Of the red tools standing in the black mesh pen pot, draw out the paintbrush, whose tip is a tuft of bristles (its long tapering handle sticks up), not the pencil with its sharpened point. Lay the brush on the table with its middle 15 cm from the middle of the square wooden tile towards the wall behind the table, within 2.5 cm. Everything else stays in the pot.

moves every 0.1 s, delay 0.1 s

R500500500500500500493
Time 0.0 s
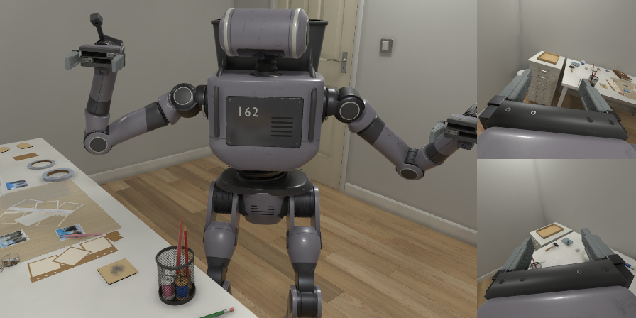C520 R412530483507508401401492492094e388594548 L618568457434508425425497566094e638615546

R504504496501500500500
R511510489503501500486
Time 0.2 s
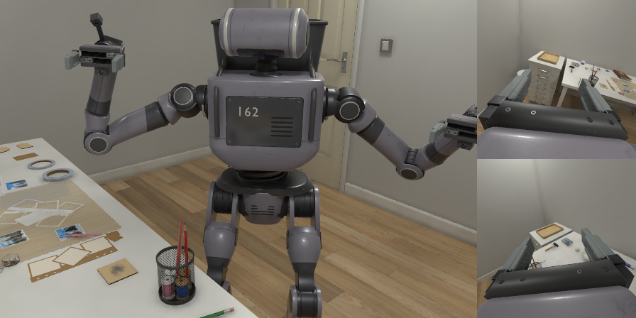C520 R412530483507508401401492492094e388594548 L618568457434508425425497566094e638615546

R521518480506502501500
R529524473509503501479
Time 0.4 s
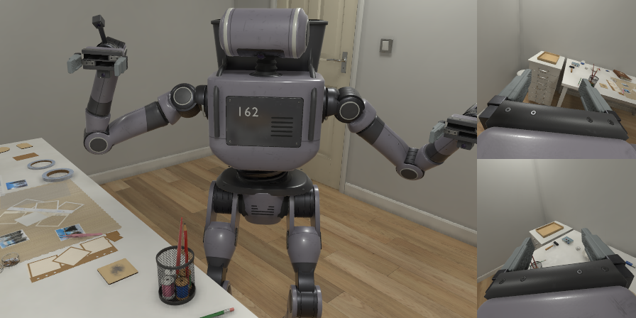C520 R416534479506512401401492493094e387592549 L618568457434508425425497566094e638615546

R529523474509503501500
R523517480507502501500
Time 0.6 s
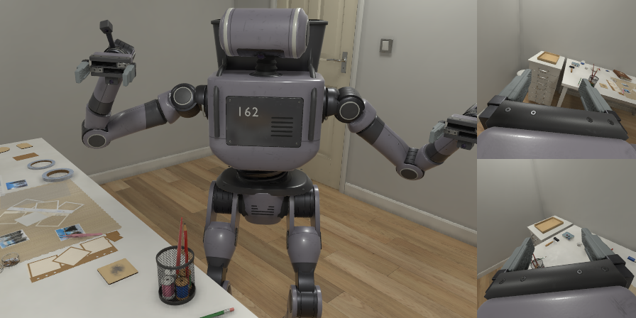C520 R423539473503519402400492495088e385586551 L618568457434508425425497566094e638615546

R517512486505501501500e491465516
R514511487505501500500e494464512
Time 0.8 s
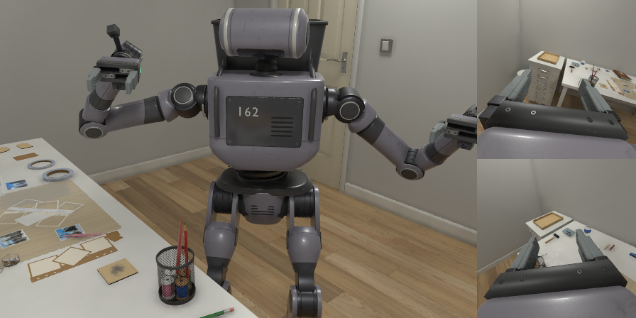C520 R427542470503523403400491495073e383578554 L618568457434508425425497566094e638615546

R513512487505502500492e498477495
R517515483507502500500e505500462
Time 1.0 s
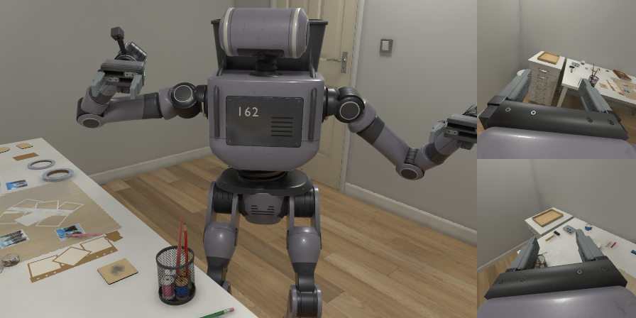C520 R429544467501527404400491497065e382573554 L618568457434508425425497566094e638615546

R525520478509502501500e515512435
R532524473512503501493e524508426
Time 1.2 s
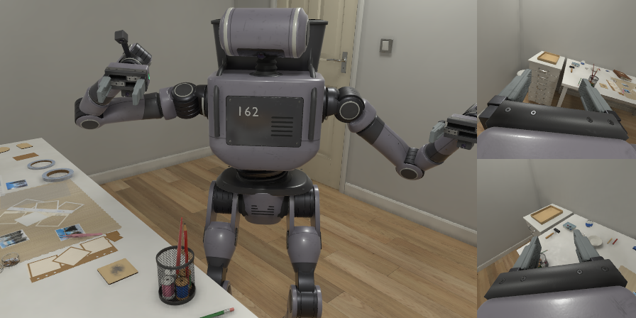C520 R434548463500533406400491497065e385576541 L618568457434508425425497566094e638615546

R537526470513503502500
R538527470514504502493
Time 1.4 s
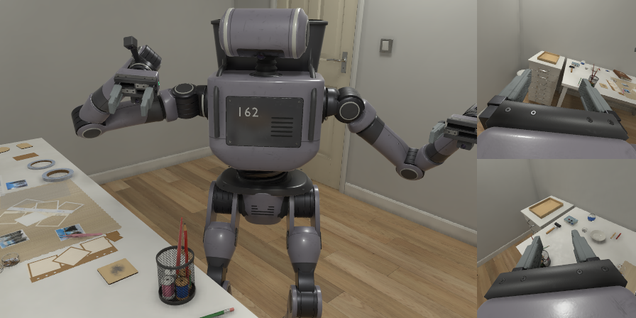C520 R441553457497541409400490499058e391576527 L618568457434508425425497566094e638615546

R538529469514504502500
R537529469514504502493e531489459
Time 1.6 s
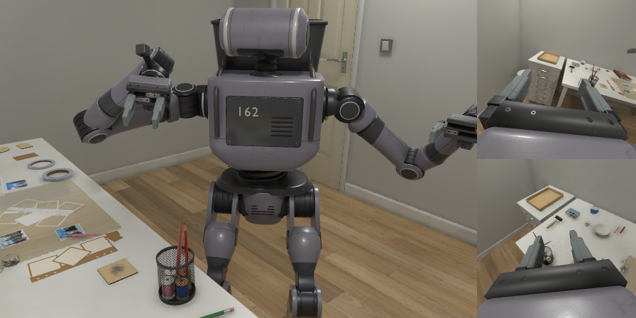C520 R449559450494550414401489501051e398576515 L618568457434508425425497566094e638615546

R536530469514504501500e528480468
R535531469513504501500e526480473
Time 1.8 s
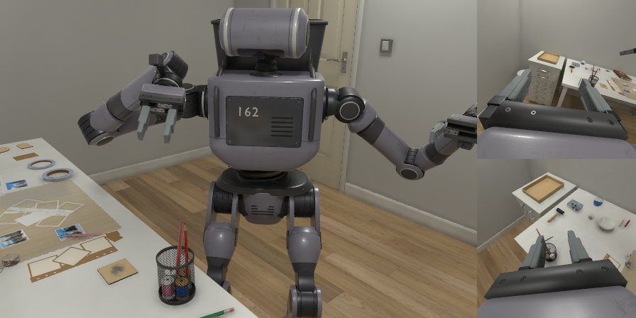C520 R457565444490559420401487503044e405572507 L618568457434508425425497566094e638615546

R533533468513503501500e530488474
R530535469513503501500e532497476
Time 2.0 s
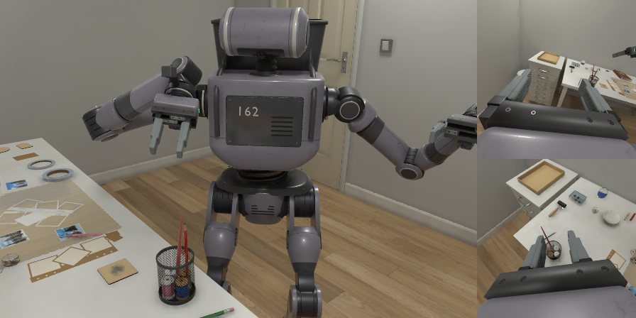C520 R464572437487566426401486504044e411569502 L618569457434508425425497566094e638615546

R524536471511503500500e531506480
R517536475509502500500e524509486
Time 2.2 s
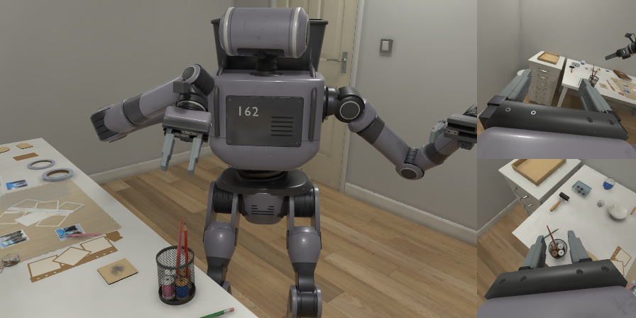C520 R469579431485572432401485506044e418569497 L618568457434508425425497566094e638615547

R509530481507501500500
R503521488504501500500
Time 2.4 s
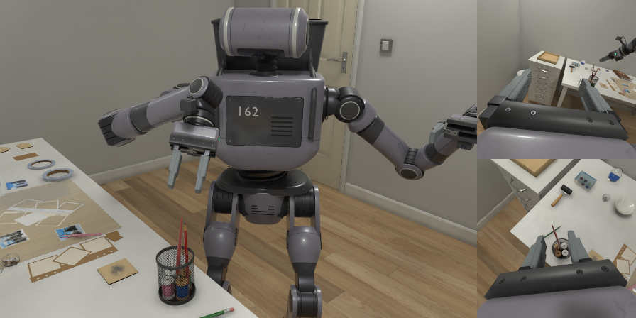C520 R471586426484575436402484506044e422571495 L618569457434508425425497566094e638615546

R500511495502500499500
hold
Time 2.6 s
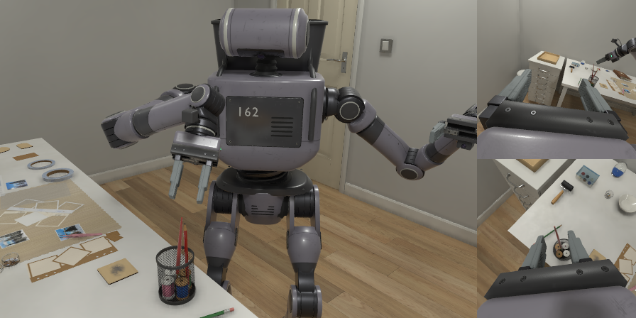C520 R472589425484577438401484506044e423572495 L618568457434508425425497566094e638615546

hold
R500500500500500500500
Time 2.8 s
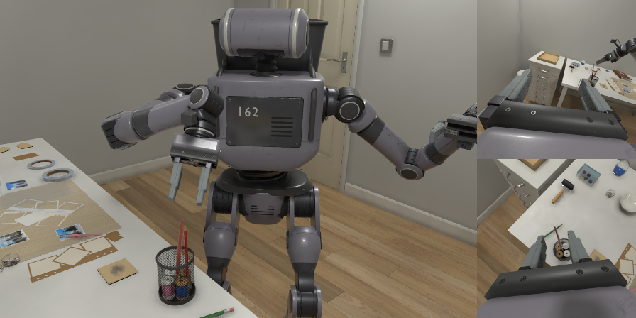C520 R471589425484577438401484506044e422572495 L618568457434508425425497566094e638615546

R500502499
R499506497
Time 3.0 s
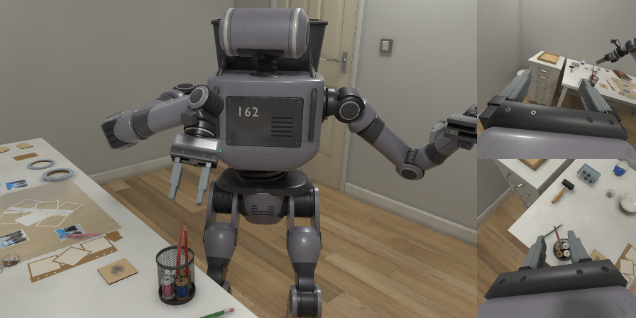C520 R471589425484577438401484506044e422572495 L618568457434508425425497566094e638615546

R498512494
R496518490
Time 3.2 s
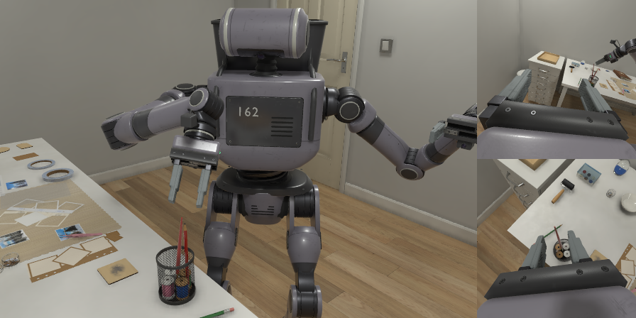C520 R471591424484577438401484506044e422573495 L618568457434508425425497566094e638615546

R496522489
R496522489
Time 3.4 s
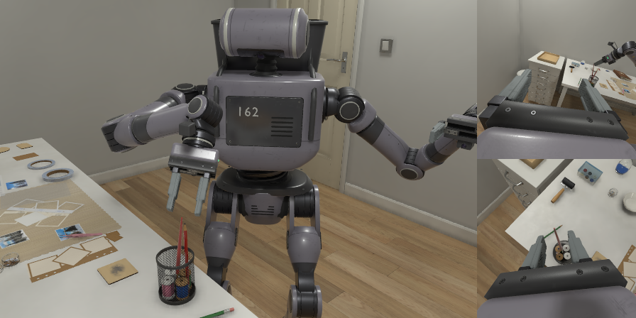C520 R470596421484577438401484506044e422575495 L618568457434508425425497566094e638615546

R497518491500500500488
R497514494
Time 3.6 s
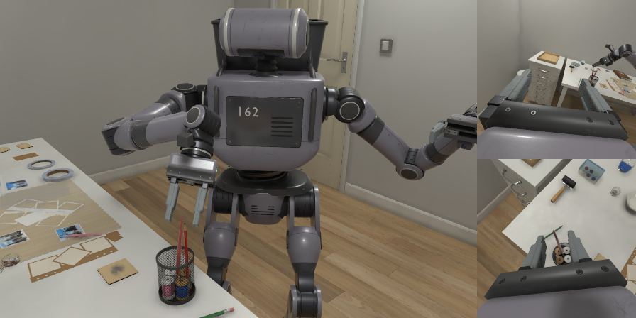C520 R469600419484577438401484506044e422577495 L618568457434508425425497566094e638615546

R499509496
hold
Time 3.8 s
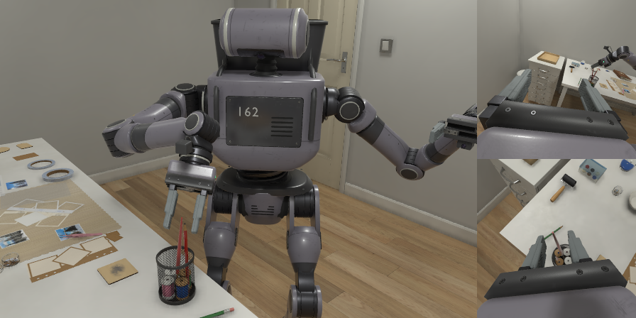C520 R469602419484577438401484506044e422578495 L618568457434508425425497566094e638615546

R500501499
R500500500500500500468
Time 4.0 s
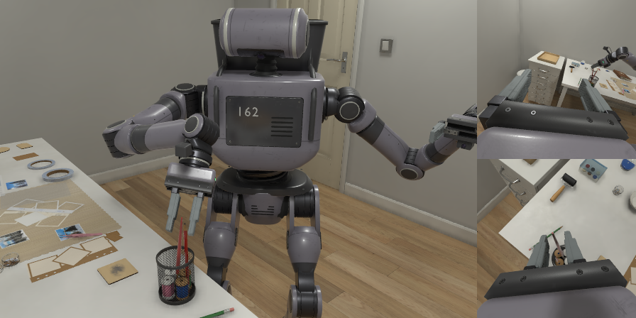C520 R469602418484577438401484506032e422578495 L618568457434508425425497566094e638615546

hold
hold
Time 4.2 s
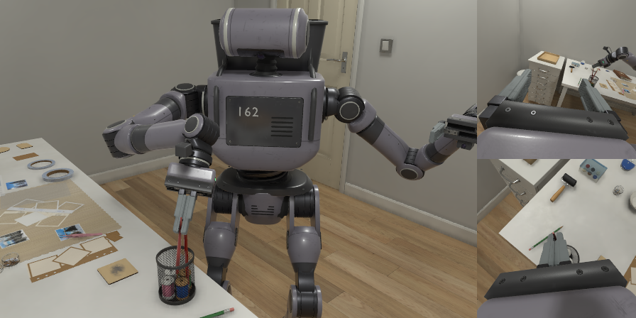C520 R469602418484577438401484506004e422578495 L618568457434508425425497566094e638615546

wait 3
R501493498
R502485496
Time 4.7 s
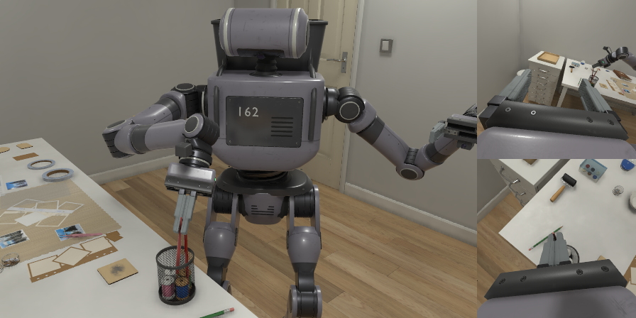C520 R469602418484577438401484506004e423578495 L618568457434508425425497566094e638615546

R504476494
R505472493
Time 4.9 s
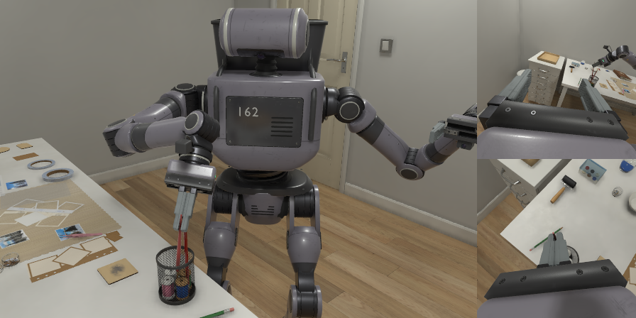C520 R469599417484577438401484506004e424575494 L618568457434508425425497566094e638615546

R505468492
R505464490
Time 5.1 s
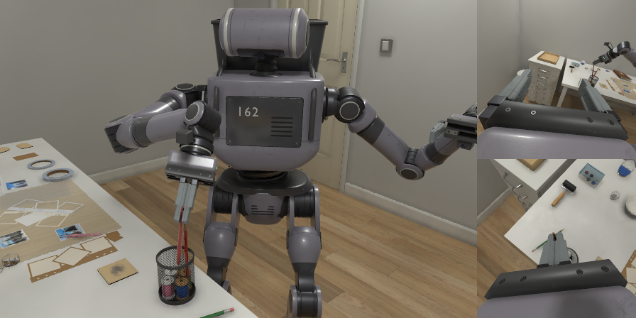C520 R470592416484577438401484506004e427571493 L618568457434508425425497566094e638615546

R506463490
R506465491
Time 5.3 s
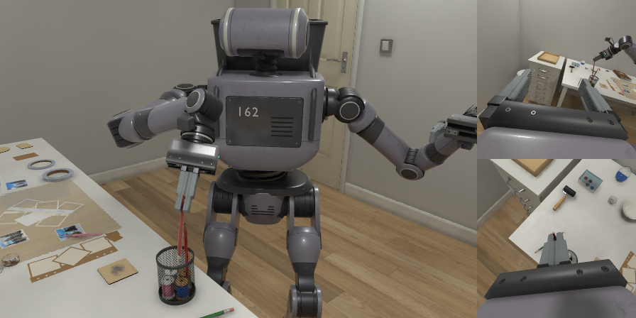C520 R471584413484577438401484506004e430567491 L618568457434508425425497566094e638615546

R504472493
R502480495
